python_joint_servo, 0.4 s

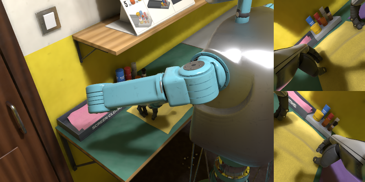R joints 56 38 -95 126 8 -86 96, 371 -103 15, 1 5 -100, 100 -2 1, 23, tips 16 31 123, 21 67 124, 4 72 125. L joints 80 29 -121 125 17 -80 117, 373 90 15, 1 -5 -100, -100 1 -1, 28, tips 16 -26 124, 21 -69 126, 4 -69 125. Torso joints 336. Base. Camera -217 738 813, 57 -57 -60, -75 -66 -9
right.servo_j([0.969, 0.659, -1.662, 2.201, 0.147, -1.498, 1.682])
right.gripper.move(0.023)
right.move_thumb(0.016, 0.031, 0.123)
right.move_index(0.021, 0.067, 0.124)
right.move_middle(0.004, 0.072, 0.125)
left.servo_j([1.390, 0.510, -2.108, 2.177, 0.290, -1.403, 2.042])
left.gripper.move(0.028)
left.move_thumb(0.016, -0.026, 0.124)
left.move_index(0.021, -0.069, 0.126)
left.move_middle(0.004, -0.069, 0.125)
torso.move(0.336)
base.move(0.000, 0.000, 0.000)

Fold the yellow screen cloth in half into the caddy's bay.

right.servo_j([0.970, 0.660, -1.661, 2.202, 0.149, -1.499, 1.681])
right.gripper.move(0.026)
right.move_thumb(0.016, 0.028, 0.124)
right.move_index(0.021, 0.069, 0.125)
right.move_middle(0.004, 0.069, 0.124)
left.servo_j([1.390, 0.510, -2.107, 2.178, 0.292, -1.404, 2.041])
left.gripper.move(0.035)
left.move_thumb(0.014, -0.020, 0.124)
left.move_index(0.022, -0.070, 0.126)
left.move_middle(0.004, -0.072, 0.126)
